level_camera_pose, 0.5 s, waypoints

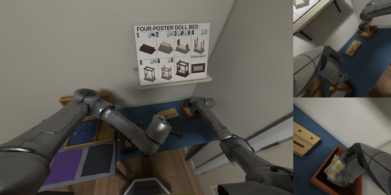R 407 751 587, 2 100 1, -23 0 97, 44, tips 14 21 134, 25 81 135, 7 81 136, -11 43 71. L 76 551 283, 0 100 0, -13 0 -99, 32, tips 15 -27 134, 25 -75 135, 7 -75 135, -11 -43 72. Base. Head -4 45. Camera 783, 0 71 70, 100 0 0
R602688397502600501477500597044t500500500i500500500m500500500r500500500 L519638321500600500487500401032t500500500i500500500m500500500r500500500 B500500500 E500500

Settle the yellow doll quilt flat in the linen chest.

R602685397502600501477500597035t501508499i500498500m500497499r500500499 Li500501500m500501500
